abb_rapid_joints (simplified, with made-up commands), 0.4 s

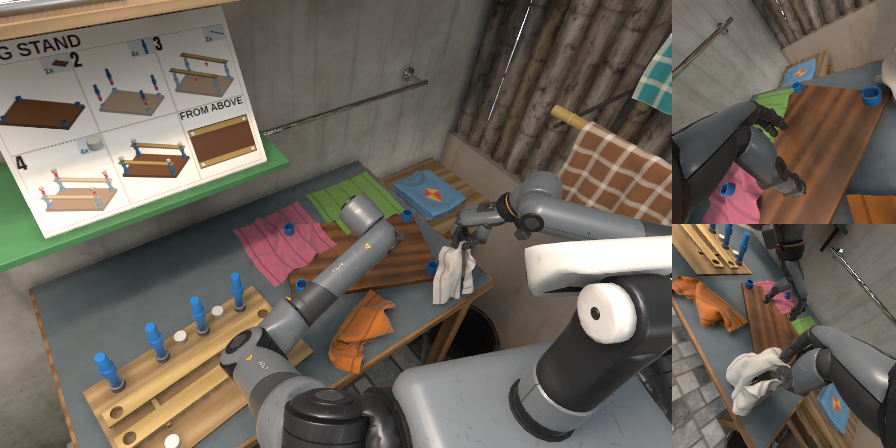R joints 42 88 -47 126 87 -49 1, 518 -222 971, -4 -4 -100, 67 74 -6, 0, tips 21 50 118, 25 65 125, 6 46 124, -13 48 121. L joints 43 24 -47 95 29 -71 32, 620 -17 908, 1 -1 -100, -88 47 -1, 80, tips 16 2 124, 28 -94 125, 6 -95 124, -17 -95 121. Torso joints 657. Base. Camera -78 283 1730, 67 -20 -71, -22 -97 7
T_ROB_R: MoveAbsJ [42.0,87.8,-47.0,126.0,86.9,-49.1,1.3], v10, fine, tool0;
T_ROB_R: g_MoveTo 0.0;
T_ROB_R: Set_thumb [21.2,50.3,118.4];
T_ROB_R: Set_index [25.1,64.8,124.5];
T_ROB_R: Set_middle [5.6,45.8,123.9];
T_ROB_R: Set_ring [-12.6,48.0,121.3];
T_ROB_L: MoveAbsJ [43.0,24.0,-46.6,95.4,29.4,-71.5,32.4], v10, fine, tool0;
T_ROB_L: g_MoveTo 79.9;
T_ROB_L: Set_thumb [16.3,1.9,123.9];
T_ROB_L: Set_index [27.9,-94.4,124.9];
T_ROB_L: Set_middle [5.6,-94.6,124.5];
T_ROB_L: Set_ring [-16.9,-94.7,121.4];
Set_torso [657.4];
Set_base [0.0,0.0,0.0];

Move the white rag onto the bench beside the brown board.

T_ROB_R: MoveAbsJ [39.9,86.3,-48.3,127.4,81.5,-45.3,4.4], v60, fine, tool0;
T_ROB_R: Set_thumb [20.3,62.4,112.1];
T_ROB_R: Set_index [23.9,48.0,118.7];
T_ROB_R: Set_middle [5.6,38.8,119.6];
T_ROB_R: Set_ring [-12.7,47.9,121.3];
T_ROB_L: MoveAbsJ [40.9,28.8,-43.5,96.6,29.6,-71.6,34.2], v150, fine, tool0;
T_ROB_L: Set_thumb [16.5,1.8,124.0];
T_ROB_L: Set_index [28.4,-94.5,124.9];
T_ROB_L: Set_middle [5.6,-94.9,124.5];
T_ROB_L: Set_ring [-16.6,-95.0,121.4];
Set_torso [658.7];
